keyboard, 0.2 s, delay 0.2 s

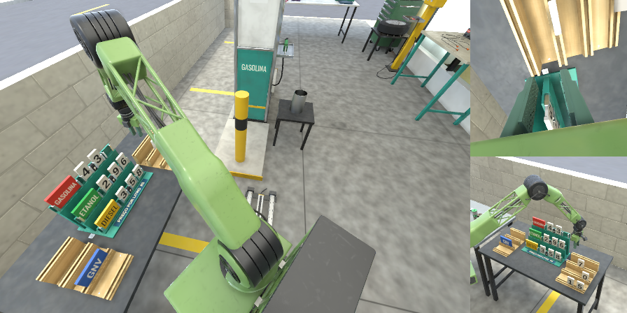R -573 748 826, -1 100 0, 98 1 -22, 34. Base. Camera 966, 0 75 66, 100 0 0

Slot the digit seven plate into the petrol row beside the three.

> d14 f39 w19
